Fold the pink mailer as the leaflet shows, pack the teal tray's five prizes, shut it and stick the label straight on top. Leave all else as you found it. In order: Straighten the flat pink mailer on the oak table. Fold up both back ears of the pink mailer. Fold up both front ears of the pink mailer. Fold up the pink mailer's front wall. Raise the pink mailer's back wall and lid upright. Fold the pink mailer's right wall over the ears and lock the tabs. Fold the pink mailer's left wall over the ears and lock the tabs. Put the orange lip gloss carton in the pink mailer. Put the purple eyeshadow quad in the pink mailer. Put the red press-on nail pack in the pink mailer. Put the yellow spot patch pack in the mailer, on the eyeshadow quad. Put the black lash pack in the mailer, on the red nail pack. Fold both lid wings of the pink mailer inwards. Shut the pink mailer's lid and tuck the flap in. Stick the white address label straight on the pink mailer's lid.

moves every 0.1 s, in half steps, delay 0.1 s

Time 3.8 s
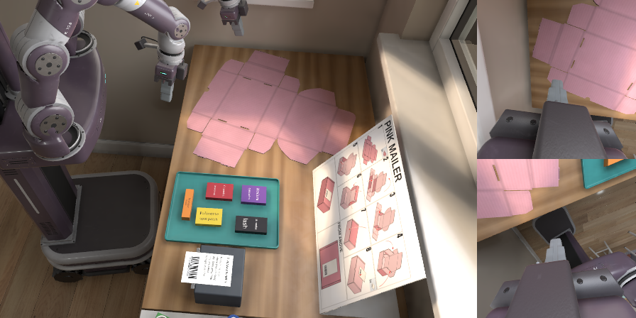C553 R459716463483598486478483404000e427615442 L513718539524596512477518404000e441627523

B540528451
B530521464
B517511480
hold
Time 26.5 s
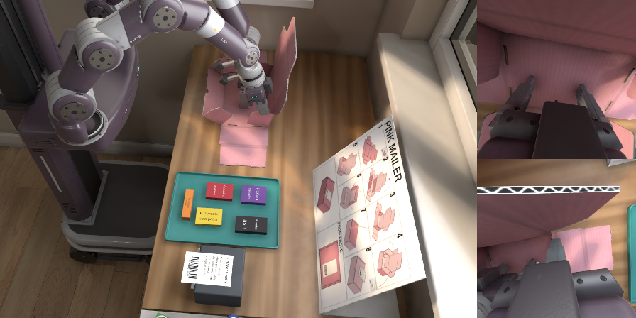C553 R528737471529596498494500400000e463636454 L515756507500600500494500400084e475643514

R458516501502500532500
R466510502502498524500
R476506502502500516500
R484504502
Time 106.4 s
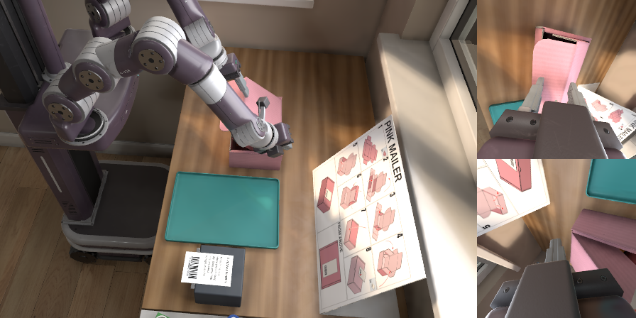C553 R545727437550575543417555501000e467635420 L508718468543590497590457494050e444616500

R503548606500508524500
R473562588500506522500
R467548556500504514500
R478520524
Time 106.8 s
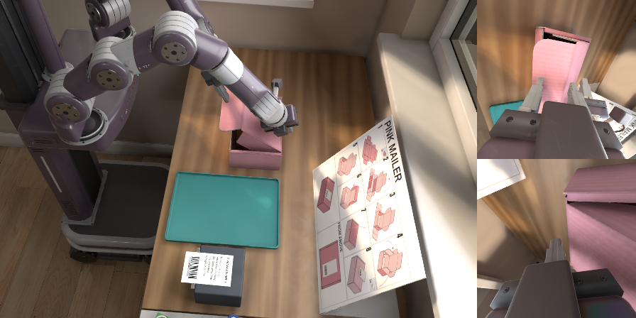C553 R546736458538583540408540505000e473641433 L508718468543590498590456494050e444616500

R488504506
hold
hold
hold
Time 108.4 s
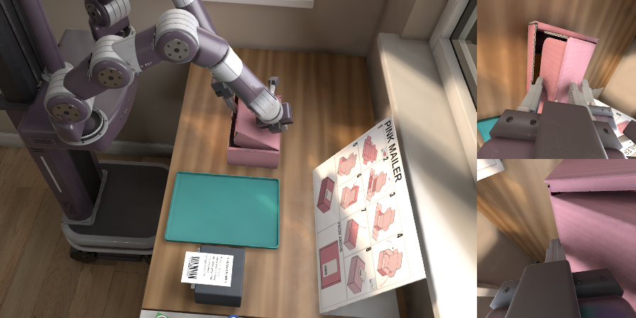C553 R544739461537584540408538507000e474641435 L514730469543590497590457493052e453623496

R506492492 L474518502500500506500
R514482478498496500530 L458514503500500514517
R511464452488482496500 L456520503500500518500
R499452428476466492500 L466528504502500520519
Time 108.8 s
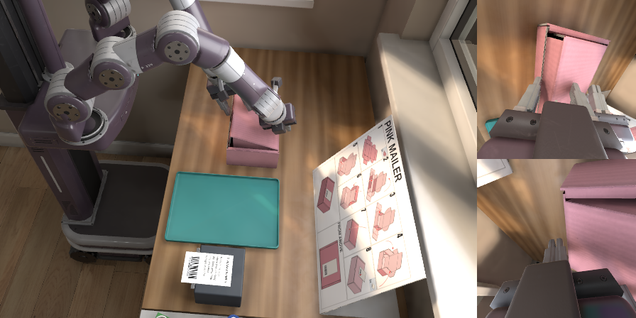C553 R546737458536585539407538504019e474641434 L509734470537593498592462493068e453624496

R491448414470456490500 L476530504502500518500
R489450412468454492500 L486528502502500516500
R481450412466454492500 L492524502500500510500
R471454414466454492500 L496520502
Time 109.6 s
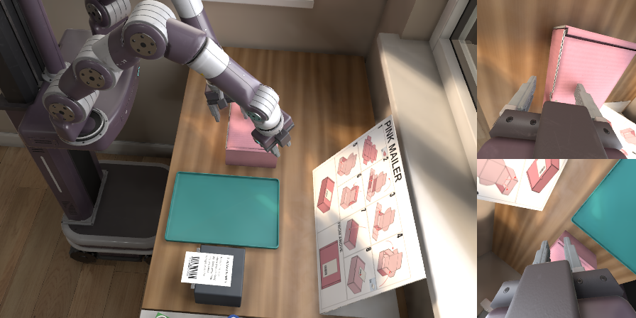C553 R535719423530593520433536434030e462628422 L505741470526597498596474493078e457628494

R435472425466454492500e472476492 Le496508504
R433472425466454492500e450458485
R433470425466454492500
R433470425466456494500
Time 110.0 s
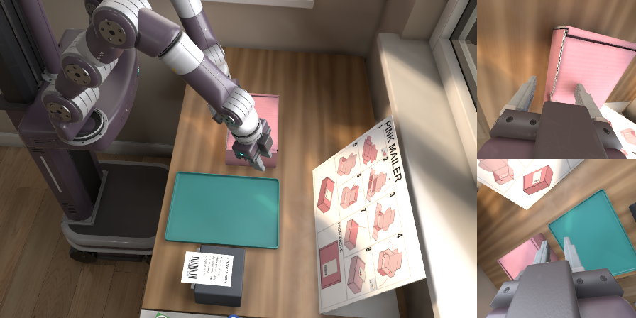C553 R522713407533594508462521410030e452619419 L504741470526597498596474493077e457629494

R433474427466456494500
R439474431468458494500
R461482455480474496500
R484492484492490500500
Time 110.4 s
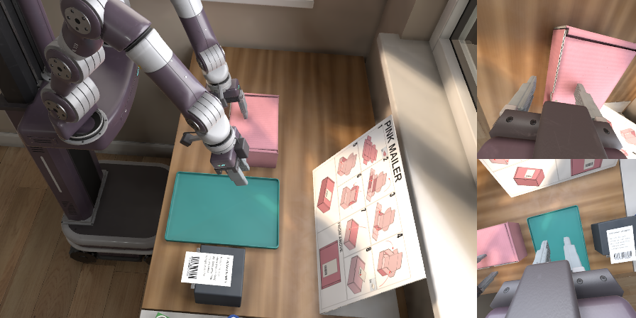C553 R510708392537593499491502400030e440613417 L504742470526597498596474493078e457629494

hold
hold
R481512434474492500500
R464524367450484499500
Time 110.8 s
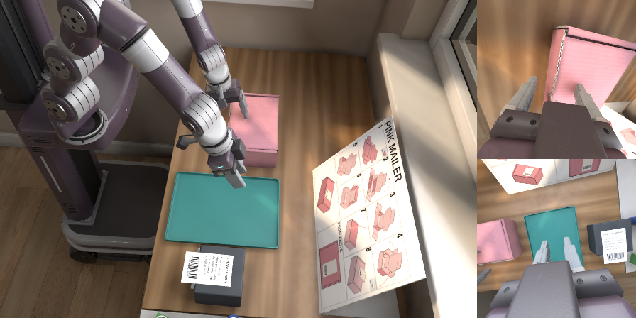C553 R509708390537593497494499400030e439612416 L505742470526597498596474493077e457629494

R456526347444480501500
R458518363446480503500
R460512387452480503500
R463506409460478501500
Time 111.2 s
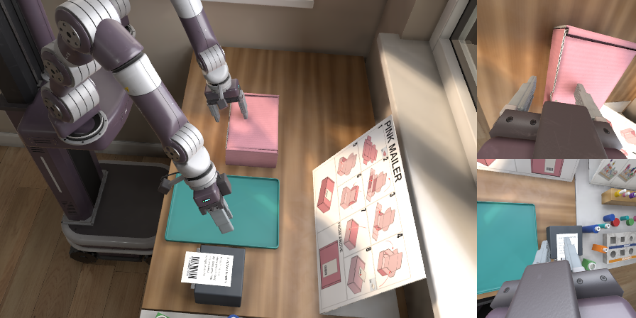C553 R500714358539585466510459409030e439616407 L505742470526597498596474493077e457629494

R465502418464478503500
R461502417460474503500
R455504419458468503500
R453506429460464503500
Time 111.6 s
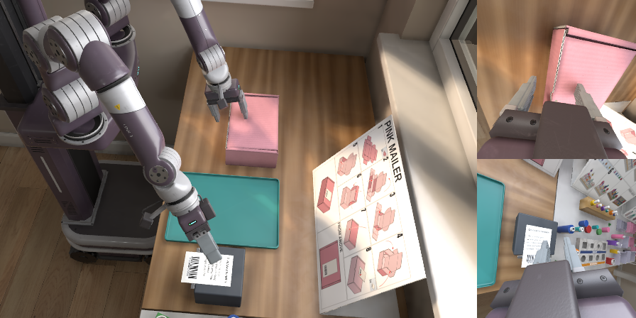C553 R493716341546575453527437427030e431626406 L504742470526597498596474493078e457629494

R457508441462464503500e456564501 Le502500500
R459508459466462502500e460556499 Le504500500
R458510473470460502500e466534488
R460508489474458498500e474518478
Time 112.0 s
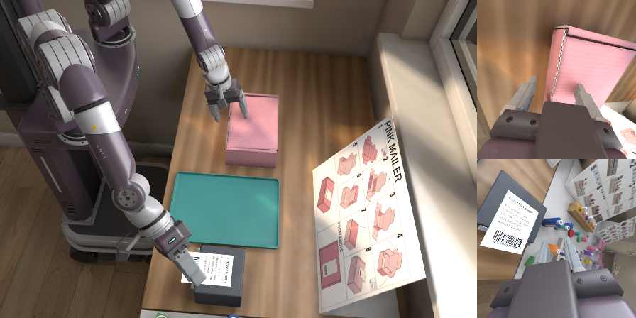C553 R485718331559564451546424454030e424636404 L505742470526597498596474493077e457628494

R462510501480458494500e476508468
R462508517484458490500
R462506529486458488500
R461502543490458484500
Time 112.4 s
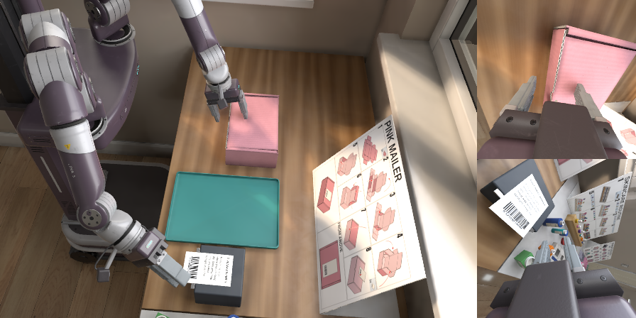C553 R479721333573556462551417476030e420637400 L505742470526597498596474493078e458628494

R459496555494458482500
R457490565498460476500
R457482569500462472500
R469484552502474480500
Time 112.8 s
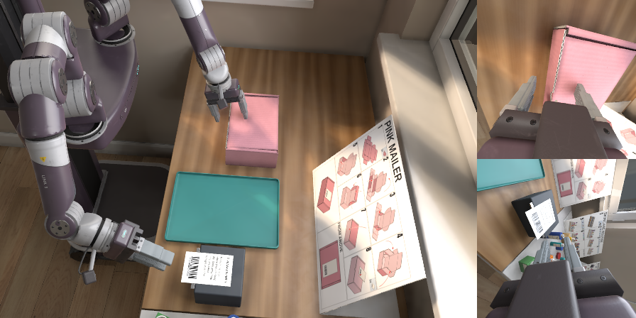C553 R470720344589543484543410494030e413640396 L504742470526597498596474493078e458628494

Re490502482 Le494508504
R498498506500496498500
hold
hold
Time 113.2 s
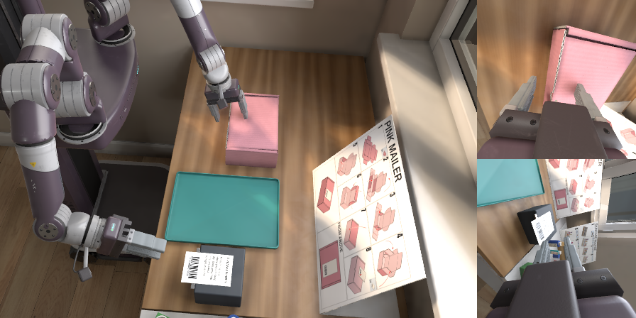C553 R467719349592538492538407497030e410641394 L504742470526597498596474493078e457629494

R500540502500500488500 L500488502
R502580500498500474500 L500476504
R516596498498500468500 L498470504
R530586498496502470500 L498472504
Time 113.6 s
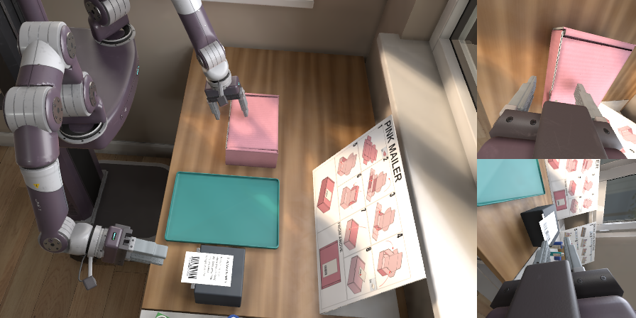C553 R468729349596527493527404498030e410650388 L505738470526597498596474493077e456628495

R540552501496502480500 L500474506
R542520501498502490500 L502474508
R534500500 L502472508500504500500
R520498500500502498470 L502474506502512500500
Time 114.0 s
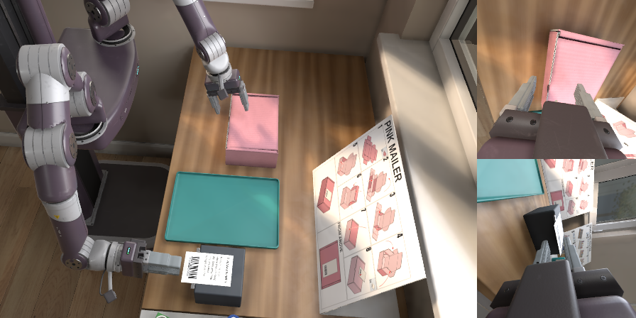C553 R477738348599514493514401499030e414667380 L505733471526597498596474493077e453624497

R508498500 L504474504506528498500
R502498500500502500500 L508474506510544496500
L512476506512554494500
L516480506510556494460
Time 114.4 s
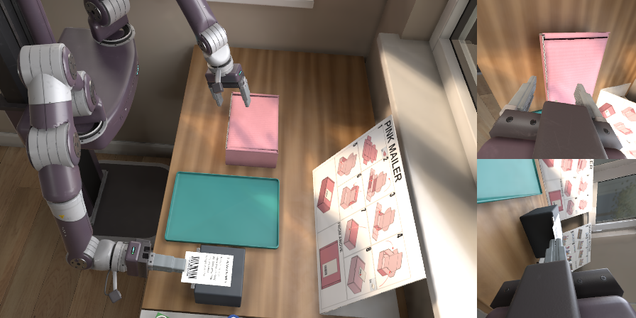C553 R479738348599514492513401499000e416668380 L506728472527596496591473469077e452621500

R500490502 L518482506510556494460
R498472504 L520486506510556494460
R500432514 L522490506510556494500
R504400532500500502500 L524492506510556492500
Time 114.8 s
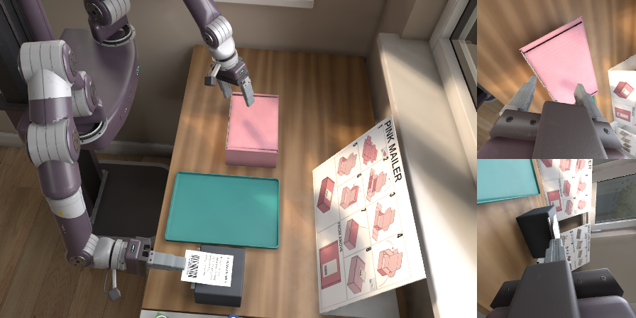C553 R479735348599514492514401499000e416666381 L510725473528596492570474433072e452620502

R521414568 L524494508510556492473
R543452601e527440556 L524496506510556494500e508506504
R556478619e541456545 L524498504512556494500e508508504
R558488623500498500500e549464541 L524498504512556494500e514510506
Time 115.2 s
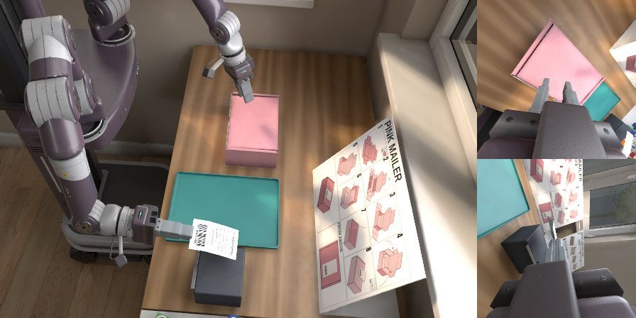C553 R485720364598515491515401499000e418650393 L516724474528595487537477410030e454621504

R558490625 L524498506510556494500e518508506
R556492627500498500500e565476543 L524498506510556494500e512506504
R554492627 L522500506510556492500
R550496627500498500500e573486563 L524500506510556492500e508508504
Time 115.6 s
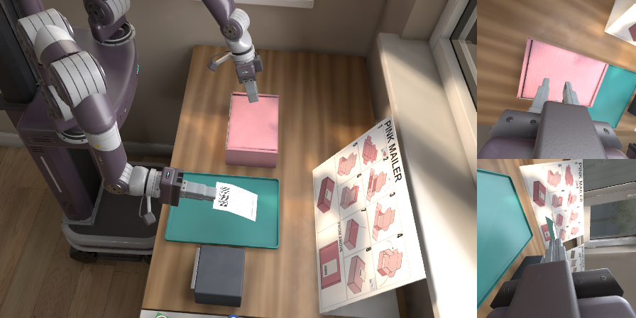C553 R498719392598516492516401498000e433642405 L521724475526595483491485402030e458624506

R540500631500498500500 L522498506510556494500
R530506636e563502593 L522498506510556494500e512510504
R522510638498498500500 L522498506510556494500
R516514638 L522500506510556494500
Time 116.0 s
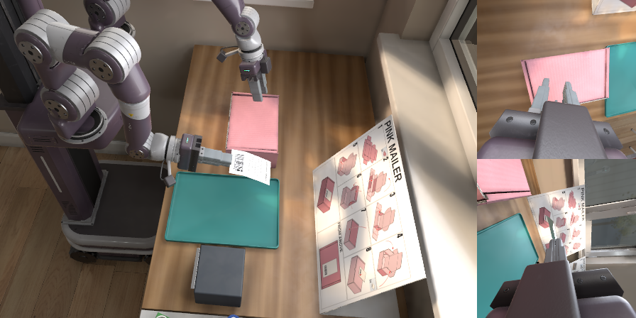C553 R505720416598517492516401498000e443641419 L526724475523595480457492410030e461626507

R514514634500496500500 L522500506510556494500
R514514634 L520498506510552492500
R512514636500498502500 L512498504506534494500
R508516628 L504498502
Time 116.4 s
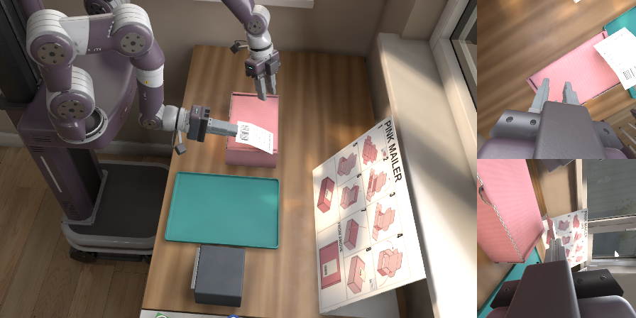C553 R509723444598517493517401499000e447645444 L530724476519596479426500432030e465629507

R503510588
R499506546
R500500514
hold
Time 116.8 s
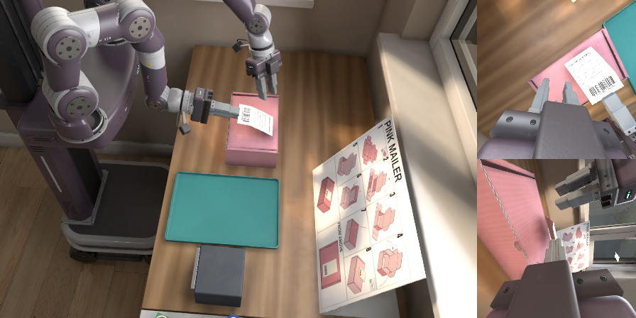C553 R509725460598517493517402499000e445647459 L531724477518596479425500434030e466630508

hold
hold
hold
hold
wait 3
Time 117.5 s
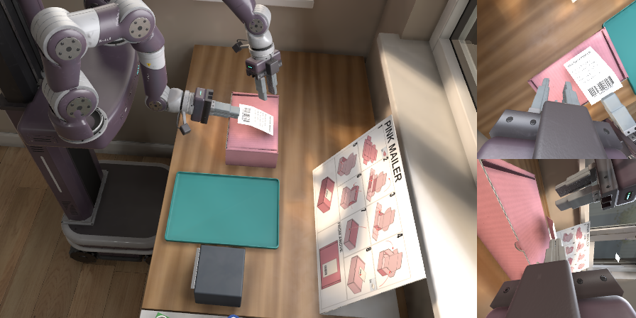C553 R510725460598518493518402499000e445647459 L531724477519596479425500434030e466630508

R490520502 L498506470
R484540504 L497514438
R484546502 L497520422
R490540500 L495522424
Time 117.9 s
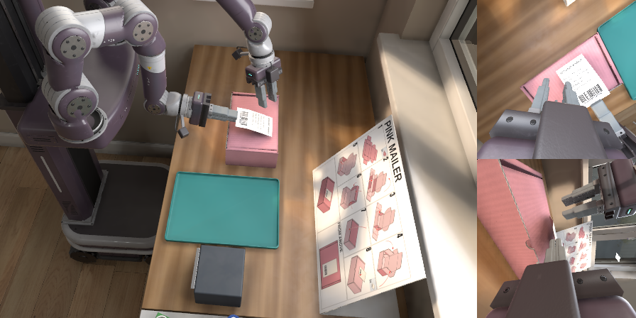C553 R508731460598518493518402499000e445651460 L531727469518596479425500434030e467632504

R494524502 L495534434
L495544446
L496544470
R498496500500500502513 L496534488
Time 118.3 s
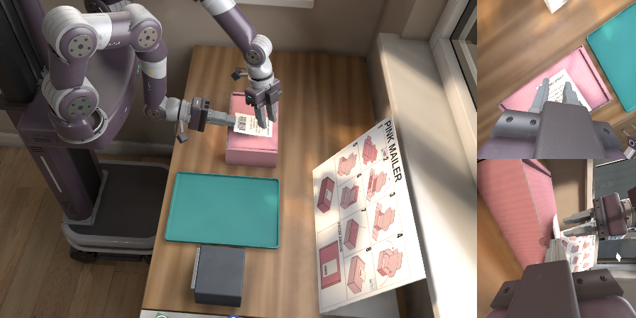C553 R507735460598518493517402499000e447657462 L530734456518596479425500434030e469639496

R498492500500500506500 L498516500
R494488500502500512500
R476490502502500522500 L498502502
R456490499502500528500
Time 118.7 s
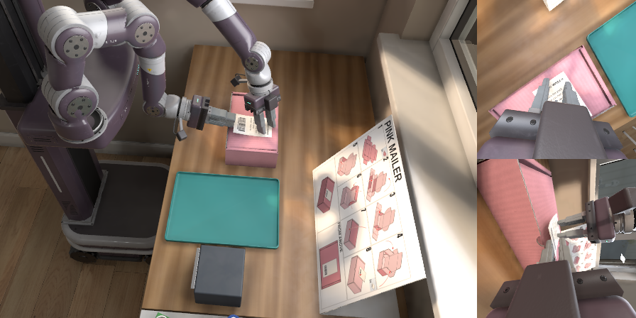C553 R505733460596526494526403498014e445650461 L530737455519596479425500434029e470641494

R456480465502500522500
R471468430 L498500500
R489464408500500506500 L494490500
R499466402500500504517e511456414 L486478502e496490502
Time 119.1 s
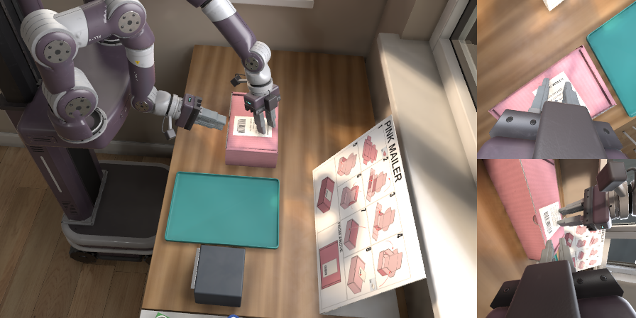C553 R498729451593536494536407498014e441641455 L530737455519596479425500434030e470641494

R505466402500502504500e519460412 L462482503e476472504
R505468402500502504500 L444498505
R507468402500502504500e495462410 L456514503e484486500
R507468402500502504500 L480522502
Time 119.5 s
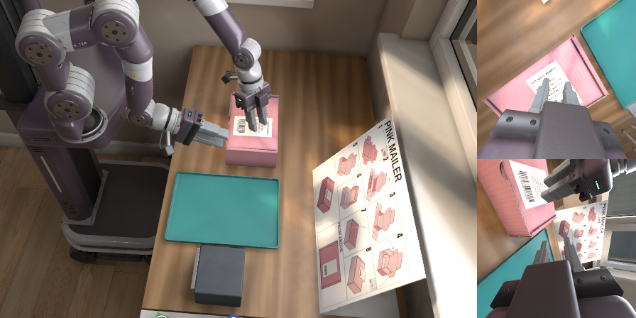C553 R500722428591540494540408498031e442630431 L522736456519596479425500434030e465636495

R511468404500502504500 L498516502
R509470410500500504500 L500504502
R503480442e493480460 L494490502e502506500
R500492478 L484478504
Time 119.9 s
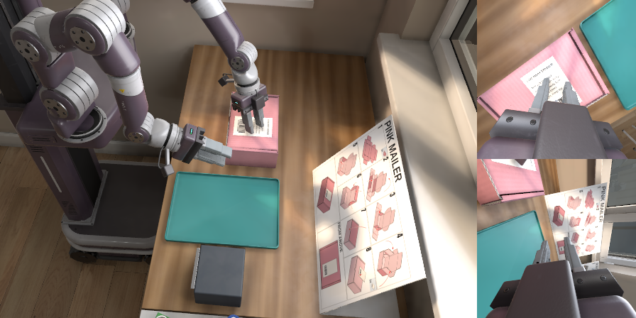C553 R502717411590542495542409498031e438625420 L521738456519596479425500434030e465637495

R500496500500502500500 L464480505500500500500
R498496504 L444494505
L456512503
L482522502
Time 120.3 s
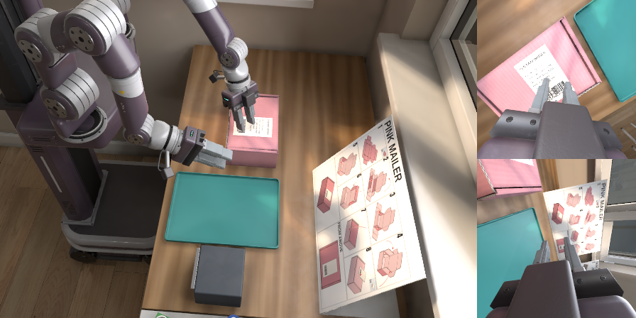C553 R502716410590543494543410497031e438624418 L513736456519596479425500434030e460633496

L498518502
L500504502
L498488502
L498472508
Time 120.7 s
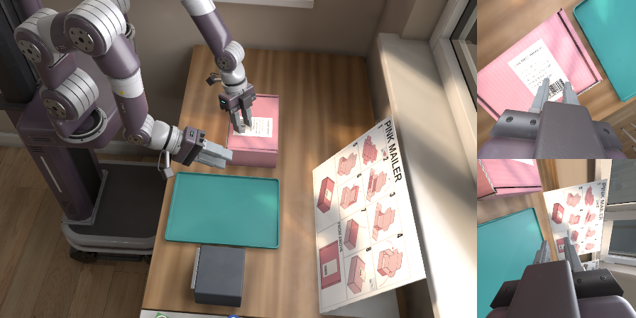C553 R502716410590543494543410497031e438624418 L513738456519596479425500434030e460633495

L494444532
L487428560500500500530
L483434588
L481452604
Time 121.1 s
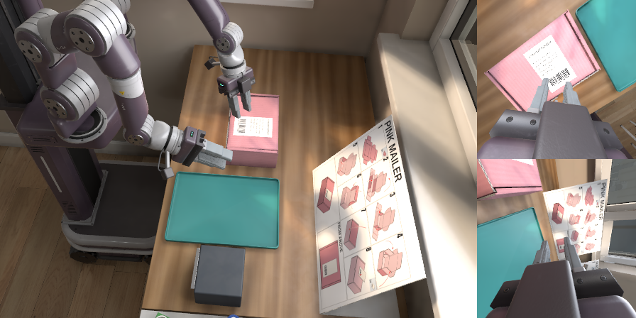C553 R502716410590543494543410497031e438624418 L511727464519596479425500434047e456626501

L480462610
L481466604
L485478570
hold
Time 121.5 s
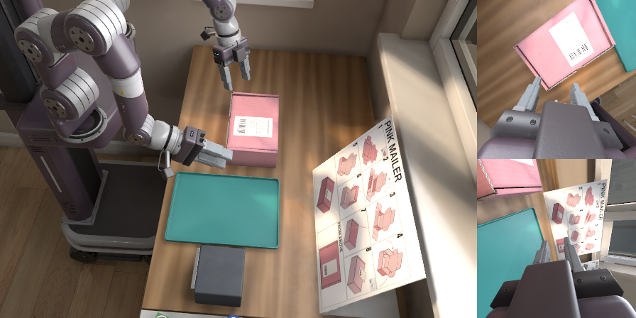C553 R502716410590543494543410497031e438624418 L507719486519596478425500434060e447617515

hold
hold
hold
hold
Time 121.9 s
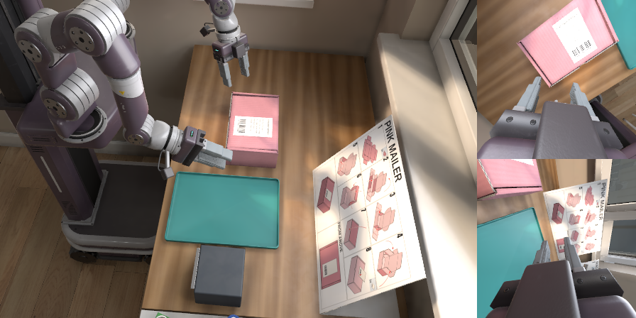C553 R502716410590543494543410497031e438624418 L507719487518596479425500434060e447617515

hold
L498498502
hold
hold
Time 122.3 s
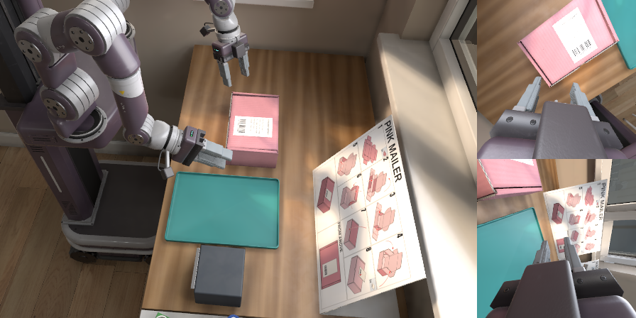C553 R502716410590543494543410497031e438624418 L507719487518596479425500434060e447617515

hold
hold
hold
hold
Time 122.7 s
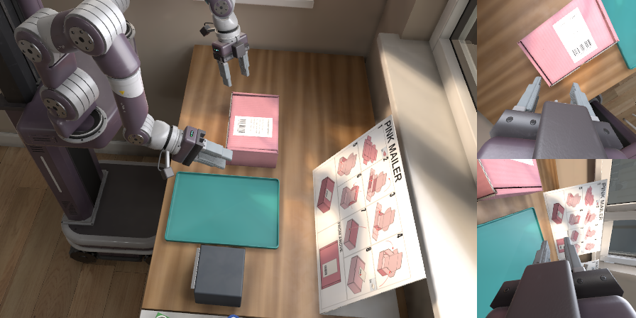C553 R502716410590543494543410497031e438624418 L507719487518596479425500434060e447617515

done
